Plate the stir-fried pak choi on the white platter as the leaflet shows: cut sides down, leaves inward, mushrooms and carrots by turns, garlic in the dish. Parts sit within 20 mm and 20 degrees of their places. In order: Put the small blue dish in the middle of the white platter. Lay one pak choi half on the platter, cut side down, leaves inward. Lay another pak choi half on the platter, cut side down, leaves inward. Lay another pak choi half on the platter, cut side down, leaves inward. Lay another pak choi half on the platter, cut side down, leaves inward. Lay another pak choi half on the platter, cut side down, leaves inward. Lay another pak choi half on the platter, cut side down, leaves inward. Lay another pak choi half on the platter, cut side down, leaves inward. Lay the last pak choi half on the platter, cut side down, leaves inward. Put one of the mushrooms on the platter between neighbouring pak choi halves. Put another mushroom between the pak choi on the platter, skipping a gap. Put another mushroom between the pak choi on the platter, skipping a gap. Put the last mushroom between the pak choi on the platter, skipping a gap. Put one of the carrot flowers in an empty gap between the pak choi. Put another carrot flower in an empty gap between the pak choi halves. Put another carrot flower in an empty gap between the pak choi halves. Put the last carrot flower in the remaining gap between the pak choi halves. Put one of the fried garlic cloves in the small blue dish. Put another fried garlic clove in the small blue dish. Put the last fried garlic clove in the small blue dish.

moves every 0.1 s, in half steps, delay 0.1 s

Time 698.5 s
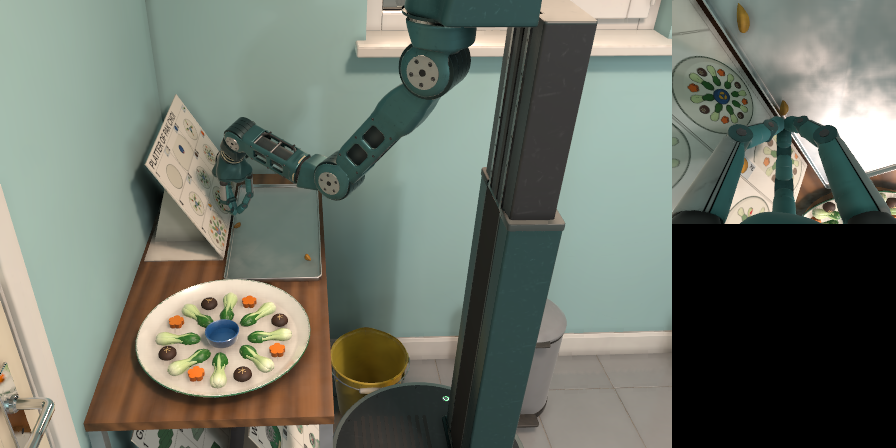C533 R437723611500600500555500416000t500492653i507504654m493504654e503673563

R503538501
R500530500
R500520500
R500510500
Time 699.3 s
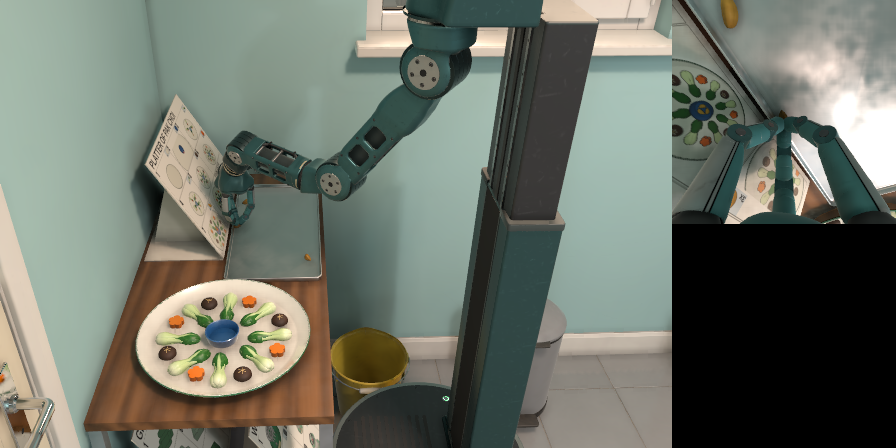C533 R437731611500600500555500416000t500492653i506504654m493504653e504673562

R516504507t500504498
R516504507t500506497i491495494m509495495
R516504507
R516504507i490494494m510494495
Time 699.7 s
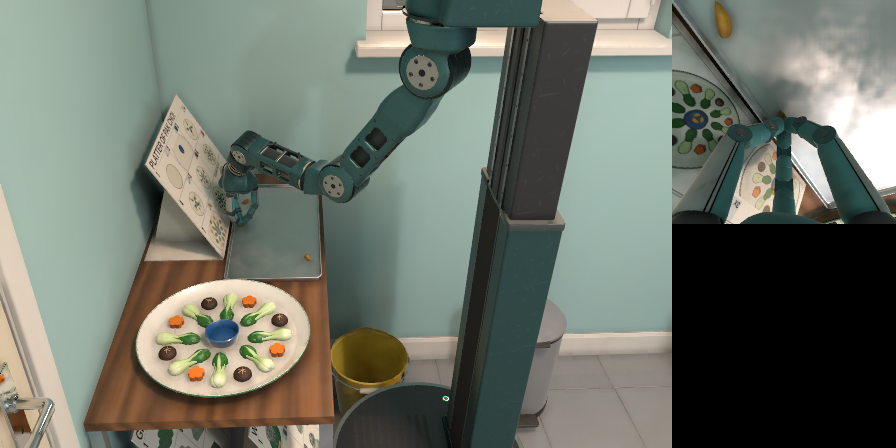C533 R440731613500600500555500416000t500493652i506503653m493504653e505674562

R517504506i490494495
R517504506
R517504506
R516504507
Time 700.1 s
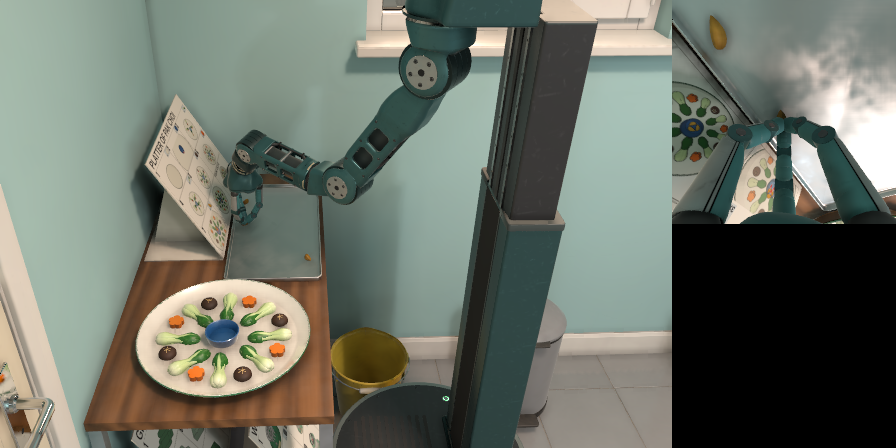C533 R443731614500600500555500416000t500493652i505503654m493504653e507675562

R516504507
R515500505t500507497
R508494502
R503482501t500505498i492496495m508496496
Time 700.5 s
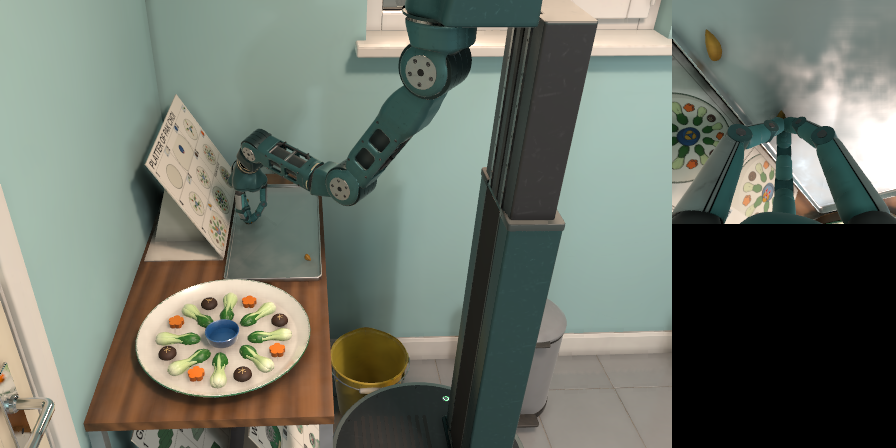C533 R446731615500600500555500416000t500493653i505503654m493504653e509676562

R501468502t500497499i500500497m500500498
R500462500t500490499i509505498m492504499
R500464500t500488499i511507498m490506499
R498474501i510506500
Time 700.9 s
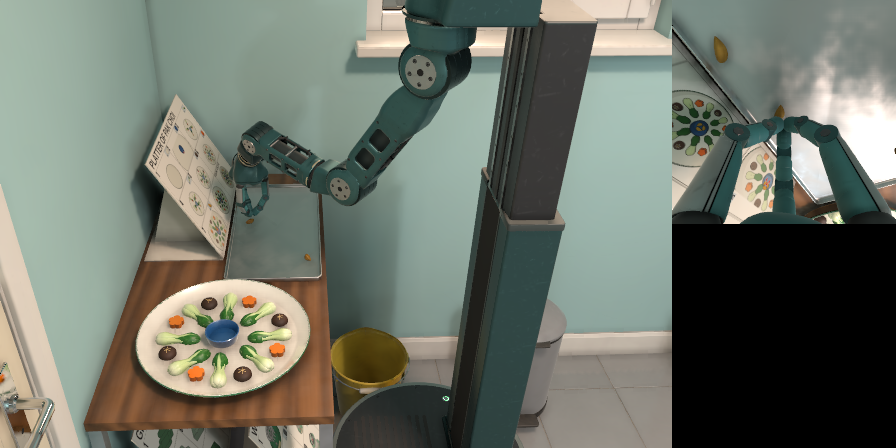C533 R446726615500600500555500416003t500490652i507504652m492505652e509676563

R500488500
hold
hold
hold
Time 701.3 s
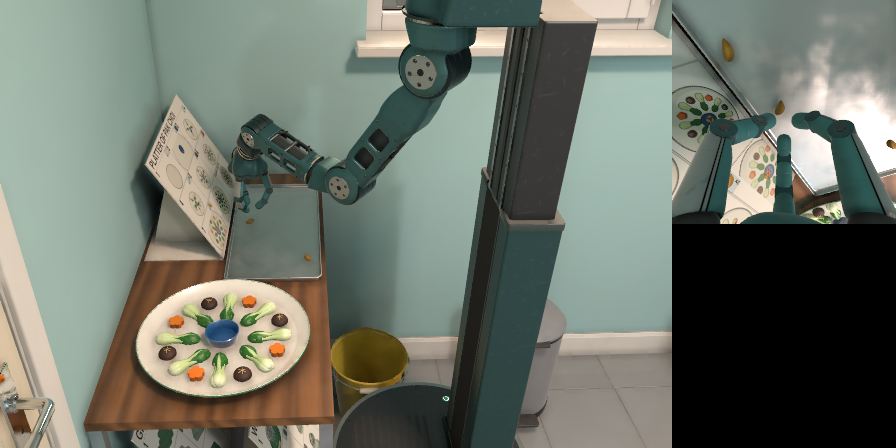C533 R446722615500600500555500416023t500480652i517510652m483510652e509676563

Rt500496501i503502501m497502501
Rt500481506i516509505m484509505
Rt500463506i536521505m464521505
Rt500447500i548527500m452528500
Rt500455495i541524495m459524495
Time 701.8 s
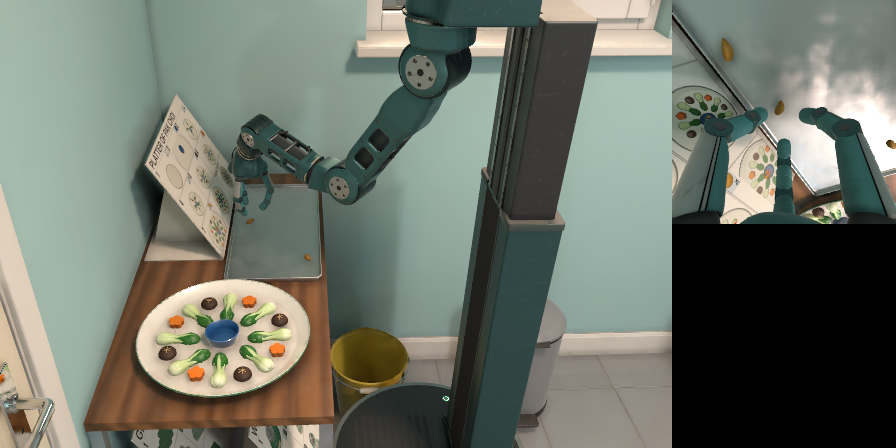C533 R446722615500600500555500416058t500461658i532518657m468518657e509676563

hold
Rt500488496
Rt500496499
hold
